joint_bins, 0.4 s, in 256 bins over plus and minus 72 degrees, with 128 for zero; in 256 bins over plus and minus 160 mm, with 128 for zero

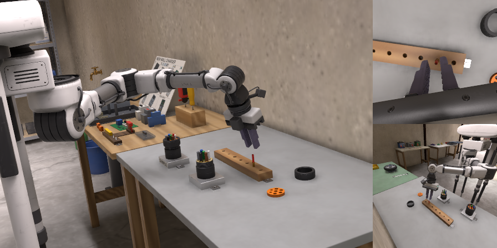R joints -57 93 89 107 -75 -86 103, 788 58 959, 29 14 -95, 44 -90 0, 19. Torso joints 665. Base. Camera 212 -1230 1408, 27 93 -25, 95 -31 -11

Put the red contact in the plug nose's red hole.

128 127 129 128 130 129 129 45 128 128 128 128
